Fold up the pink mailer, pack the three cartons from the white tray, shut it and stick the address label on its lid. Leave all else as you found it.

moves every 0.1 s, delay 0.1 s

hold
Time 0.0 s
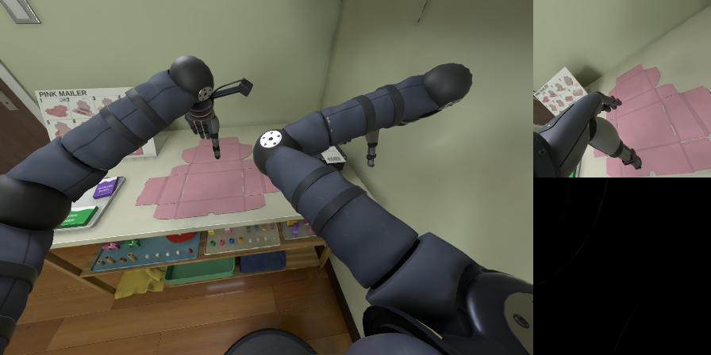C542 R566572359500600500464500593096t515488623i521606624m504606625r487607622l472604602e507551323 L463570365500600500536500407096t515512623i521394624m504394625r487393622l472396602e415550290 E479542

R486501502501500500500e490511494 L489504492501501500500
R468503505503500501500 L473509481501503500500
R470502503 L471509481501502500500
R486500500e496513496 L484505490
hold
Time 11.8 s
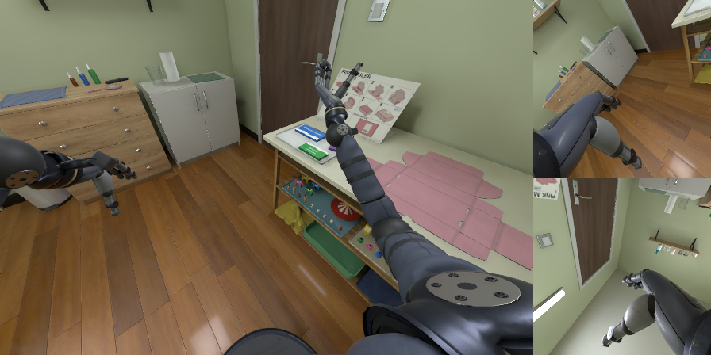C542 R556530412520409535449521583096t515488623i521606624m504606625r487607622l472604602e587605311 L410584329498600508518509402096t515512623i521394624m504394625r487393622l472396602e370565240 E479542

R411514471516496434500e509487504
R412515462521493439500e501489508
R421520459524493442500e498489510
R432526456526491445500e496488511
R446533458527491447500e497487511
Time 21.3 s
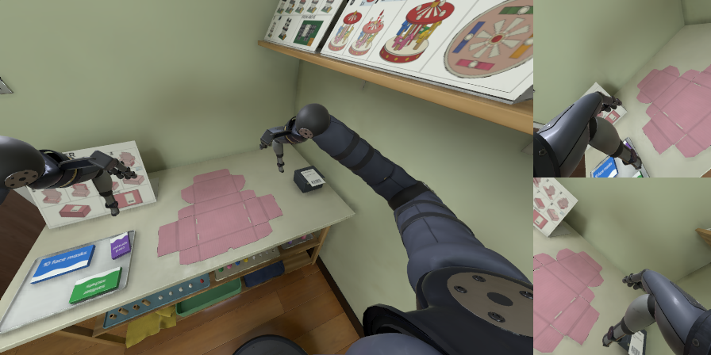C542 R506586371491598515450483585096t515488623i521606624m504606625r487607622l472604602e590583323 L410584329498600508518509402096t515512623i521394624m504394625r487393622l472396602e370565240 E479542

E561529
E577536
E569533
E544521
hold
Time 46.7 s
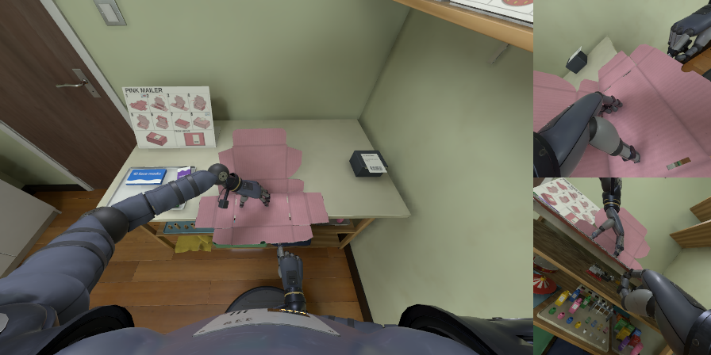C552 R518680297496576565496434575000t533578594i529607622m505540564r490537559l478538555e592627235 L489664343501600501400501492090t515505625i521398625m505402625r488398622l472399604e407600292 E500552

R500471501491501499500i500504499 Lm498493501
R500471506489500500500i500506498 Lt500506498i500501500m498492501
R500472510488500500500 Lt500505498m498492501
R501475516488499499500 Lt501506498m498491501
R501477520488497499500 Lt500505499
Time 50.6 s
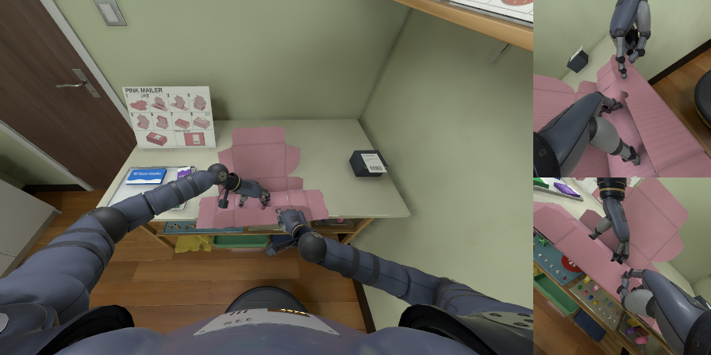C552 R519659317496599515477484596000t533578594i529611621m505540564r490537559l478538555e603618258 L489664344502600502400502491093t515508624i521403627m502397624r488398622l472399604e407600293 E500552

R503496494498498499500
R503495490i500504498e507495500
R503496487
R502497486499500499500i500502499 Lt500494501i500499500
R501499485i499498501
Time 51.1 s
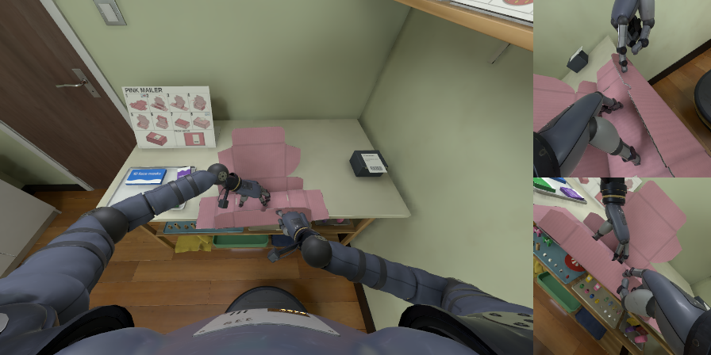C552 R520656312496599514475485596000t533578594i529617618m505540564r490537559l478538555e606617257 L489664344502600501400502492093t515508624i521403627m502397624r488398622l472399604e407600292 E500552

R501501484i500496502 Lt500495501
R501503484i500495502 Lt500496501m502503501
R501505485i500498501 Lt500497501i500499500
R501506487i500497501 Lt500498501m502502501
R501504492i500497501 Lt500498500i500498499
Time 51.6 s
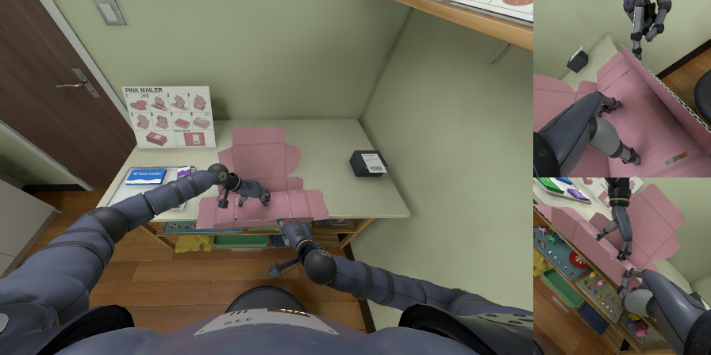C552 R521657303497599514475486596000t533578594i529613620m505540564r490537559l478538555e607617251 L489664344502600501400502492094t515508624i521401626m503397624r488398622l472399604e407600292 E500552

Ri500497501 Li500499499
Lt500496501i500499500m502503501
hold
hold
hold
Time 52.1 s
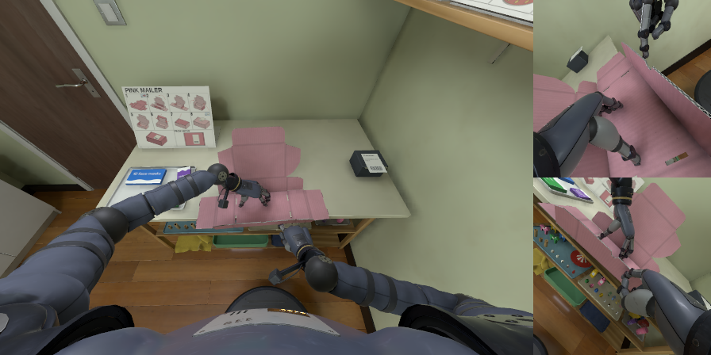C552 R521657301497599514475486596000t533578594i529610621m505540564r490537559l478538555e607617249 L489664344502600501400502492094t515508624i521401626m503397624r488398622l472399604e407600292 E500552

hold
R500501502 Lt500497501
Lt500498501m501502502
Li500499499m501502501
hold
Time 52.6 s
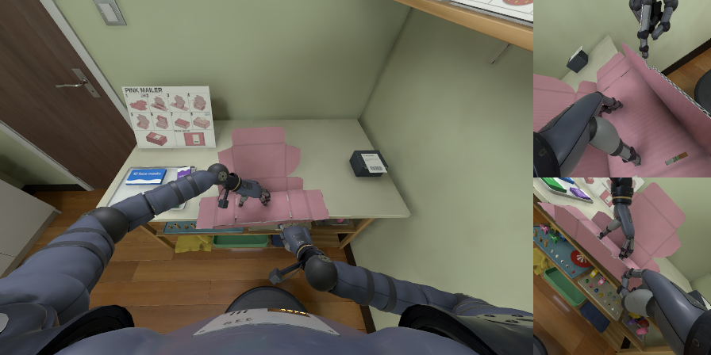C552 R521658301497599514475486596000t533578594i529610621m505540564r490537559l478538555e607617249 L489664344501600501400502492094t515508624i521401626m502397624r488398622l472399604e407600292 E500552

Lt500496501i500499500m502503501
R501500500 L498503498498499503500t500497501m502502501r500499500
R503498499502499501500 L499492500498497503500t500499500i500496499m502500501r500498500l500498499
R505497498503499501500 L501476501t501504499i500494498m501498501r500496500l499497498
R505497497503499501500 L502457502500499500500t500506498i500494498m500496500r500496500
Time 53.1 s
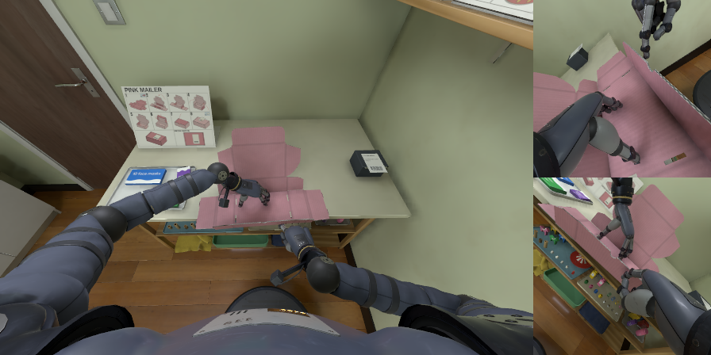C552 R522657300496599515474484595000t533578594i529610621m505540564r490537559l478538555e608616248 L488662343499600499401499489093t515507625i521399626m504397625r488396622l472398603e407599292 E500552

R505497496503499501500 L497453498501498500500m500497500
R505497496503499501500 L491459493500496500500
R504497497502499500500 L480472485500492499500t500501500e471484487
R503497499502499500500 L468486476500487498500
R503495500 L461495470501484498500
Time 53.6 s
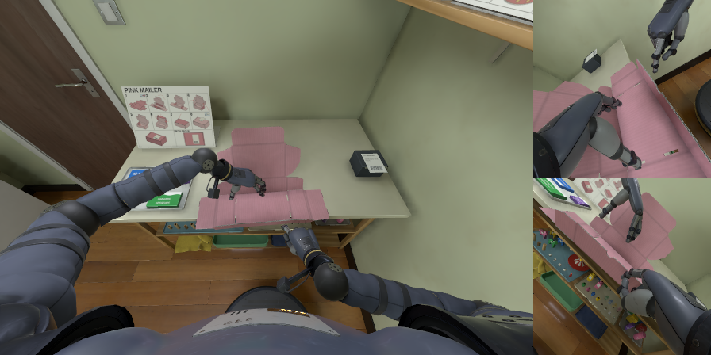C552 R524655299494598520473479594000t533578594i529610621m505540564r490537559l478538555e612614245 L482642339500600501402501479096t515513623i521396625m504394625r487393622l472399604e397591291 E500552

R502491501501499500500 L459497468501484497500
R501486507499499500500e502496512 L459496468501484497500
R499482514495500499500e497499522 L460497469500483498500
R496480518493500498500e490503527 L461499469500483498500
R493480519492500497500e485505530 L462501468500483498500
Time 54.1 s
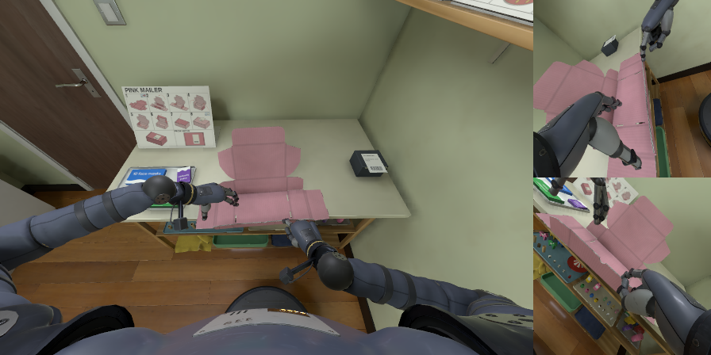C552 R525648303495598517472483594000t533578594i529610621m505540564r490537559l478538555e613612250 L460639322504600504414506450096t515512623i521396625m504394625r487393622l472399604e374582266 E500552

R488481524488501496500e474507541 L468505466499483500500
R479482534482502495500e457508556 L477512463498482502500
R472484542477502494500e444504564 L484520462497480503500
R468485545475502493500 L489525461496480503500
R474488534480501494500 L494520469497484503500
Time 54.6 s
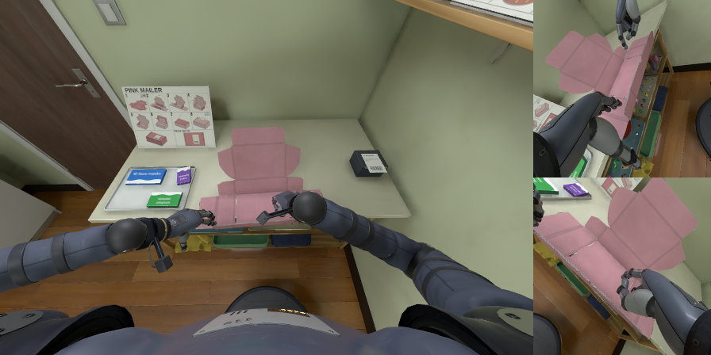C552 R514639320504599485474515595000t533578594i529610621m505540564r490537559l478538555e595615276 L446646302501600502436503423096t515512623i521396625m504394625r487393622l472399604e365568246 E500552

R487493514490500497500 L497509485
L500502496499498501500
hold
L501500500500500500500
hold
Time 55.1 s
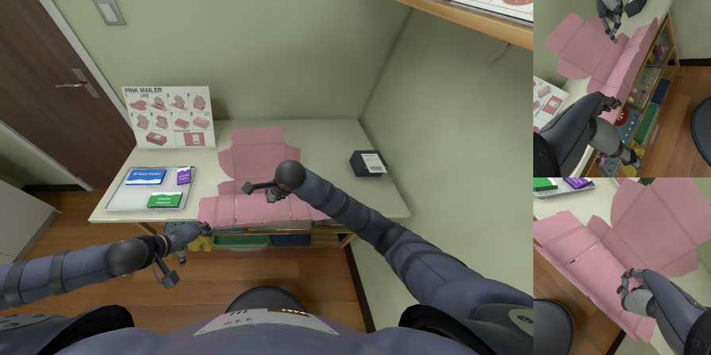C552 R509636325508596472475529592000t533578594i529610621m505540564r490537559l478538555e581613288 L445650296499600500445499416096t515512623i521396625m504394625r487393622l472399604e365569243 E500552

hold
R500500500 L500500500
hold
R501500499 L501499500
hold
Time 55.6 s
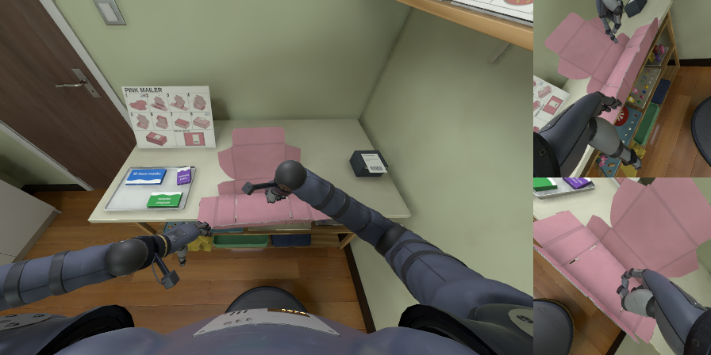C552 R510636325508596472475529592000t533578594i529610621m505540564r490537559l478538555e582613288 L445650296499600500445500416096t515512623i521396625m504394625r487393622l472399604e365569243 E500552

hold
hold
Rt500498503i500501500m500500501
Rt500479521i498507497m500501514r500499506l501499501
Rt497440532i495514491m499520540r499506531l501497514
Rt487407517i493514490m499560548r497541554l498516543
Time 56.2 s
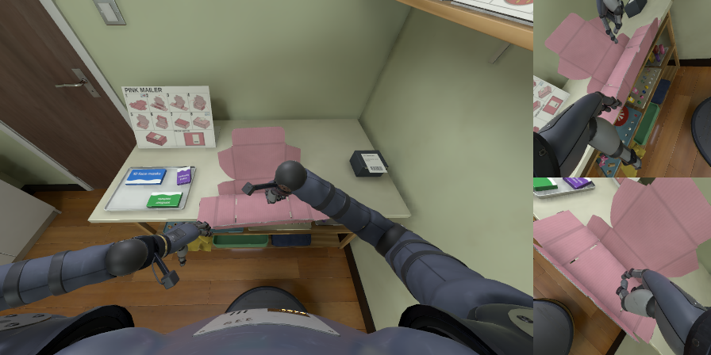C552 R510636325508596472475529592000t533573602i528612620m505540568r490537560l478537555e582613288 L445650296499600500445500416096t515512623i521396625m504394625r487393622l472399604e365569243 E500552

Rt484414494i495513490m499580529r494580542l493561544
Rt487444482m500563504r499579513l491585514
Rt494475485l495565487
Rm500514493r502517493l499526483
Rt500497496r500510495l500507492
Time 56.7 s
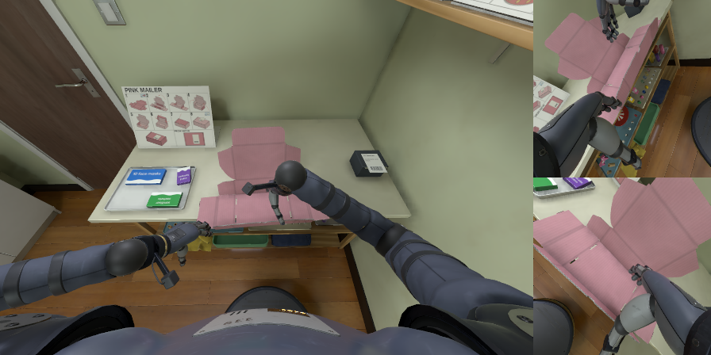C552 R510636325508596472475529592096t516467610i521630608m504623612r487621610l470615594e582613288 L445650296499600500445500416096t515512623i521396625m504394625r487393622l472399604e365569243 E500552

Rr500507496l500504495
hold
Rt497500499
Rt499500499l499503496 Lt505497501i501496499m500499500
Rt499500500 Lt532478502i502485494m500492499r500497499l499496498
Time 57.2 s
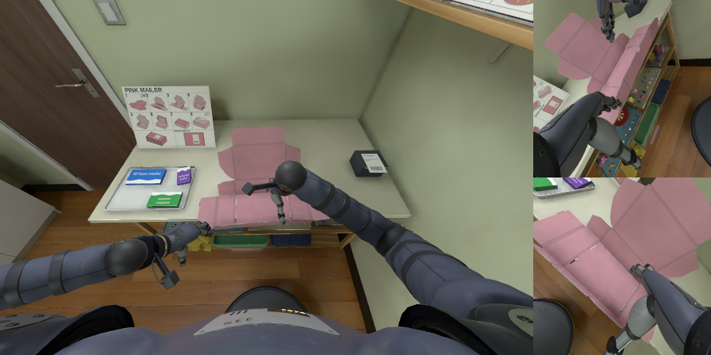C552 R510636325508596472475529592096t516464606i521630608m504630608r487631604l471621588e582613288 L445650296499600500445500416096t515512623i521396625m504394625r487393622l472399604e365569243 E500552

Rl499503496 Lt556448490i503476487m500479495r498486494l498497498
Lt552422470i504472481m500466486r497476488l494490493
Rl499503496 Lt515414454i504477481m500466481r496475485l491485488
Rl499503496 Lt483434462i503485485m500481487r497477482l491485487
Rl499503496 Li501493492m500491492r498487488
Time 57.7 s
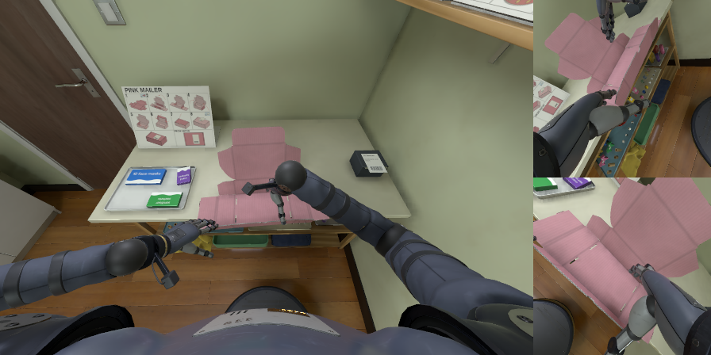C552 R510636325508596472475529592096t515464606i521630608m504630608r487631604l470622587e582613288 L445650296499600500445500416056t579432596i525365606m504358612r484369610l466388597e365569243 E500552

Rl499503496 Lt486488494i501499499m500498498
Lt497503506i501504504m500525516r500509507l499500500
Lt494511513i502516513m501581515r503555522l502523514
Lt487517516i502525517m501604474r506597497l511566510
Lt476518512i502519512m501574445r507588454l517579475
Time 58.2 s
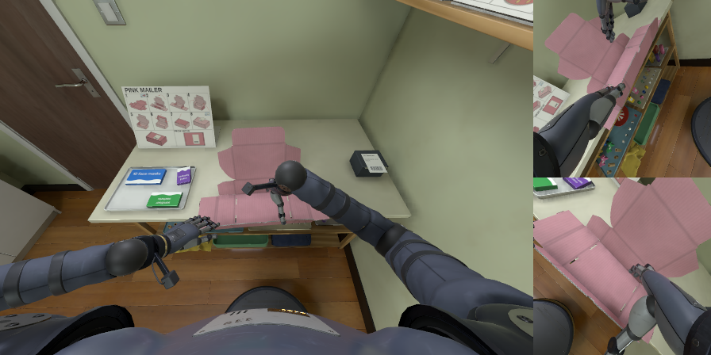C552 R510636325508596472475529592096t515464606i521630608m504630608r487631604l470623586e582613288 L445650296499600500445500416011t556402583i528366607m504387625r484376613l461386594e365569243 E500552

Lt482513508i501510506m500526452r499545443l512551453
Lt491507501i500508504r501508467l507515460
Lt498503499m500500493r501499488l502500484
Lt500502500m500499494r501499494l501499495
R500502500t500507506i500489508m500492507r500492507l502492509 L505506499500496500500t500502501i500501500l501499498
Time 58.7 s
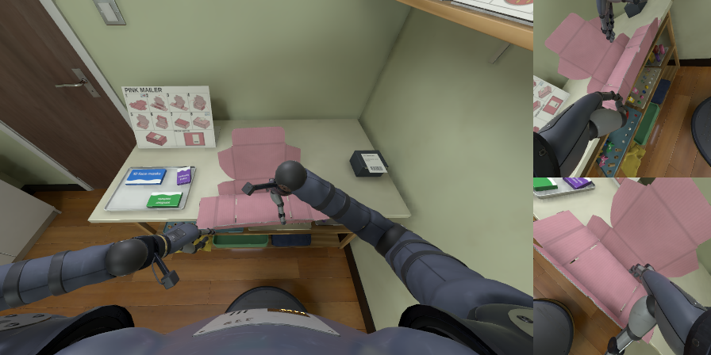C552 R510636325508596472475529592096t515464606i521630608m504630608r487631604l470623586e582613288 L445650296499600500445500416000t533420594i529389621m505460568r490463563l478463557e365569243 E500552

R500507499t500512510i500486511m500488511r500488510l502488511 L512516497500490500500t500501500
R500512499i500486510m500489510r500488509l501488510 L513517497500489500500
R499513499t500508505i500487508m500488508r500488508l500492506 L507508498
R499514499t500505503m500487508r500488507l499496503
R500516500t500504502m500494503r500490506
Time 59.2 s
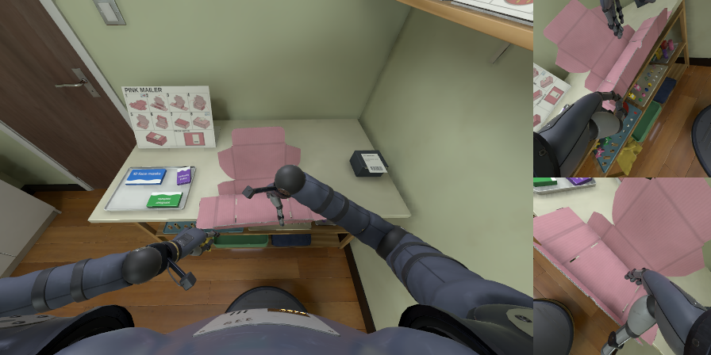C552 R510640325508596472475529592096t515476616i521613620m504617620r488616616l473606601e582614286 L449655295499600500456500410000t533422594i529390621m505459564r490462559l478462555e368579243 E500552

R500518500t500504502i500496502m500494502r500496503
R500519500t500506503m500497501r500498501
R500520500i500499500m500499500
R500520500t500511503i499491503m500495502
R500520500t500503502i500500501m500499501
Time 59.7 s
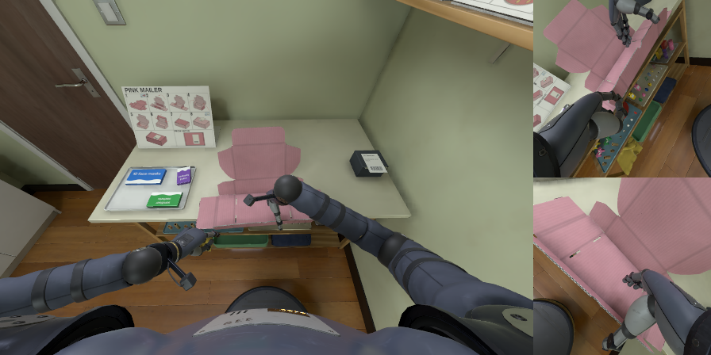C552 R509650325508596472475529592096t515484621i521606624m504607625r488607621l472605602e583616282 L449655294499600500455500410000t533422594i529390621m505459564r490462559l478462555e368579243 E500552

R501518500t501508502i500498501m500497501
R501516499t501498500i500504499m500502500
R500515499
R501511501500497500500
R504507501500490500500t500499500
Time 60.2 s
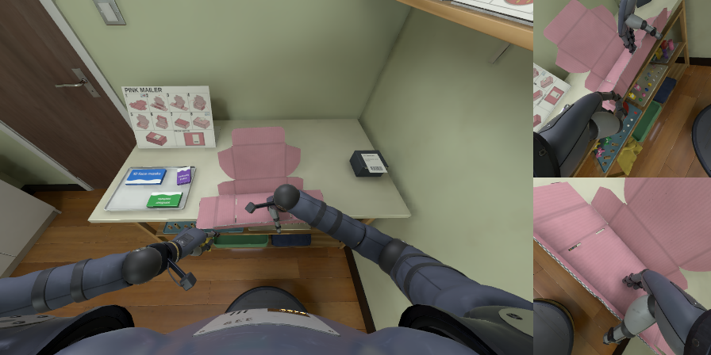C552 R509660325508596472475529593096t515489623i521606624m504604626r488607621l472605602e583618279 L449655295499600500455500411000t533422594i529390621m505459564r490462559l478462555e368579243 E500552

R507506502499485500500m500504500
R507505502498484500500m500506500e513491506
R507505503497484499500m500507500
R508505503498484499500m500508499
R508505503498484499500t499501500m500510499
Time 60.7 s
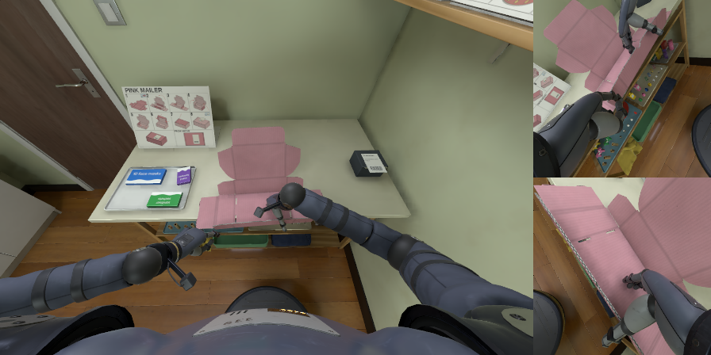C552 R512660327514596476453527584096t516487623i521606624m504601625r488607621l472605602e589615282 L449655295499600500455500411000t533422594i529390621m505459564r490462559l478462555e368579244 E500552

R508505503498483499500m500511499
R508505504497483499500m500511499
R508505504497484499500m499512499
R506505503498488499500t498500500m499512499
R504505501498494499500m499513499
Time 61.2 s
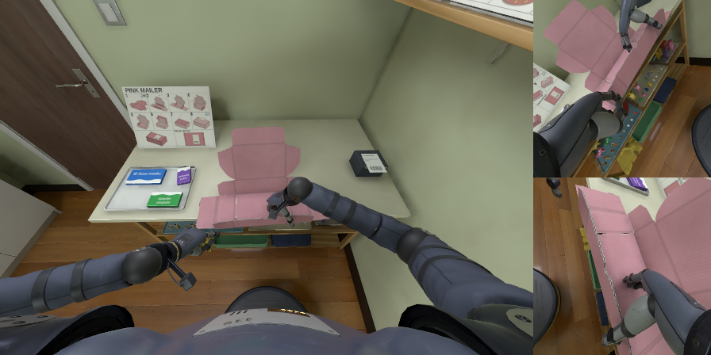C552 R516660329520596482430527566096t516488623i521606624m505603625r488607621l472605602e593610284 L449655295499600500455500410000t533422594i529390621m505459564r490462559l478462555e368579244 E500552

hold
Rt499501500m499513499
hold
Rm499513498
hold
Rm498514498 L499502503
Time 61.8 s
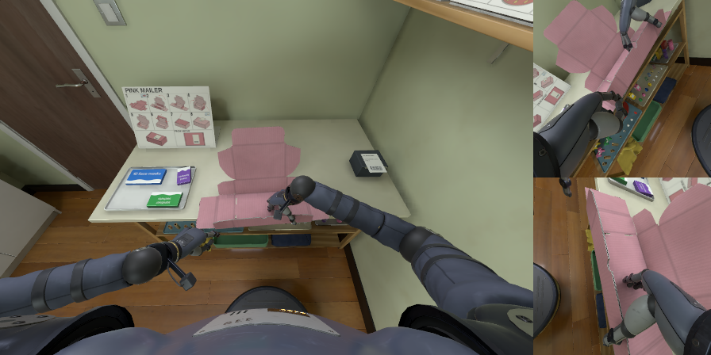C552 R516660329521596483427527562096t515488623i521606624m504604626r488607621l472605602e595610284 L449655295499600500455500411000t533422594i529390621m505459564r490462559l478462555e368579244 E500552

hold
Rm498515497
Rt500501500
hold
Rt501503500m498515497
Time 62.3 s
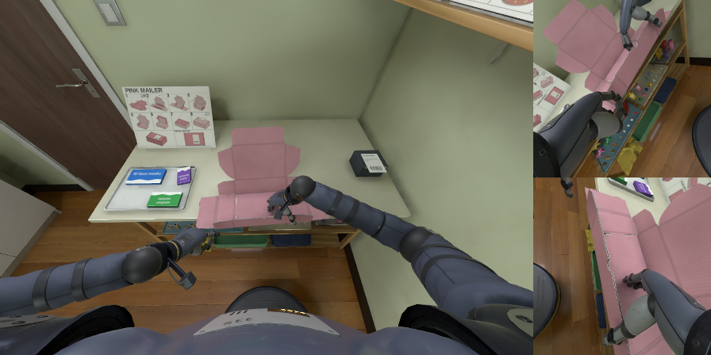C552 R516660329521596483426527562096t515489623i521606624m504605626r488607621l472605602e595610284 L449655295499600500455500411000t533422594i529390621m505459564r490462559l478462555e368579244 E500552

Rt501503500
hold
Rt500502501m499514497
hold
Rt499498500i500497501m500503499r500494500l501496502 L499501503
R500506501t499503501i500494502m500497501 L497502513500501500500
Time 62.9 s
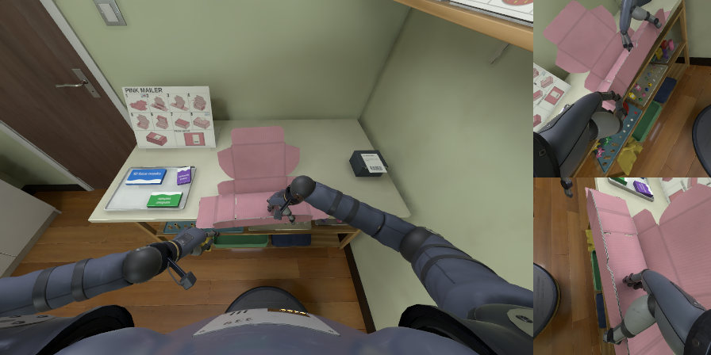C552 R516660329521596483426527562096t516492624i521606624m504608625r488607621l472605602e595610284 L449655295499600500455500411000t533422594i529390621m505459564r490462559l478462555e368579244 E500552

Rt499509502i500492502m500494501l500497502 L493503525500504500500
Rt499508501i500495501m500496501 L490502530500508500500
Rt500504501i500497500m500491500r500498500l500498501 L489500529500511500500
Rt500503502i500496500r500492500l500494503 L492500528500513500500
Rt500501501i500497500m500492501r500492500l500494503 L497500529500514500500
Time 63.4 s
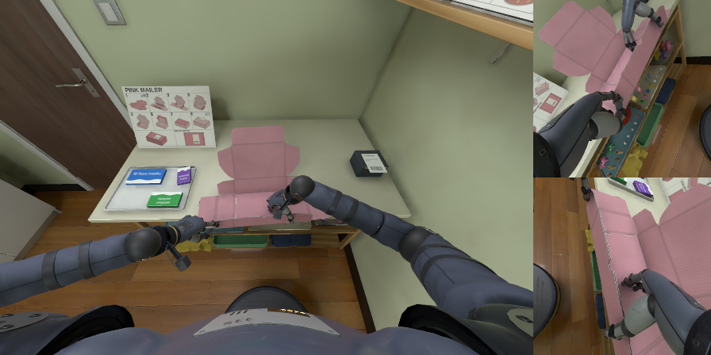C552 R516660329521596483426527562088t515498625i521597626m504604625r488600621l472600605e594610284 L445656306499600500446499416000t533422594i529390621m505459564r490462559l478462555e368577248 E500552

Rt499500500i500499500 L502500530500514500500
Rt500498500 L506501530500514500500
Rt500497499i500499500 L511502528500515499500
L515504525500515499500i499497499
L519506522500516500500
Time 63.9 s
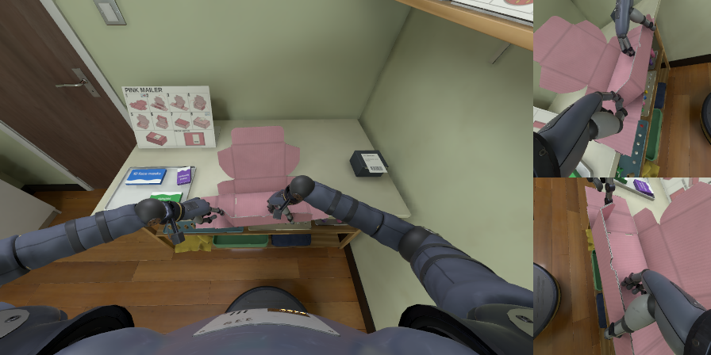C552 R516660329521596482427527562086t515496625i521597626m504597625r488593621l472594607e594610284 L447657322499600500425500434000t533422594i529392622m505459564r490462559l478462555e371580259 E500552

Rt500493499i500508499m500509501r500514500l500511495 L522507518500516500500
Rm500509500 L525507512500515500500
Rt499499500i500500499m500504500r500498500l500499500 L526508506500513500500i500498500e516510522
Rt499498500i500502500m500508500r500503500l500504498 L524508499500509501500i501498500
Rt499504501i500494500m500498500r500489500l500493503 L521507493500505501500
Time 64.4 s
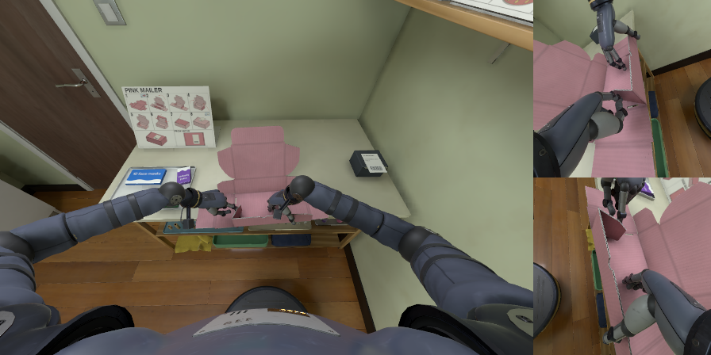C552 R516660329521596482427528562095t516490624i521602625m504598625r488603622l472600605e594610284 L459660330500600500410500457000t533422594i528390621m505459564r490462559l478462555e380586273 E500552

L519506488500502500500i501498499
L516506486i501497499
Rr500497500 L509504491
Li500502500
Lt500500501i500502500
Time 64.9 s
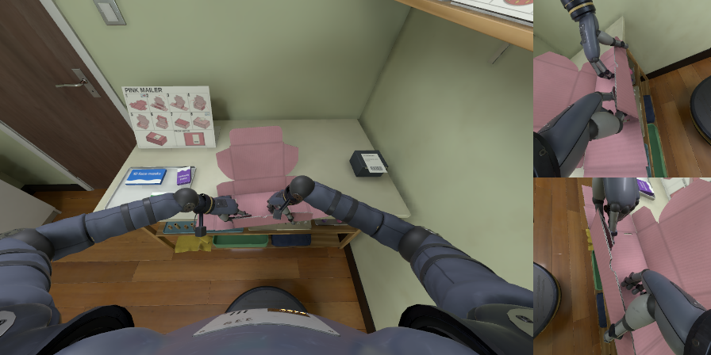C552 R517660329521596482427528562088t515493625i521595625m504596625r488592622l473590609e594610284 L468663325499600500408499461000t533422594i529386620m505459564r490462559l478462555e383590275 E500552

Li500502500
Li500502501
Li500502501
L494499505
L487498510
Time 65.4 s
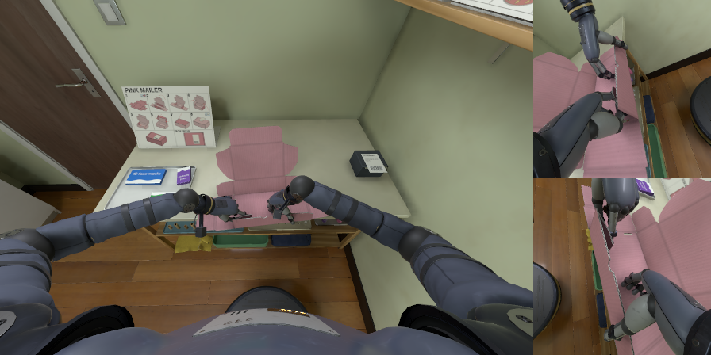C552 R516660329521596482427528562086t515494625i521595625m504596625r488591622l473590609e594610284 L468663325499600500408499461000t532422595i529390621m505459564r490462559l478462555e383590275 E500552

L483498512
L482499511
L482499509
L481499507
L480500503
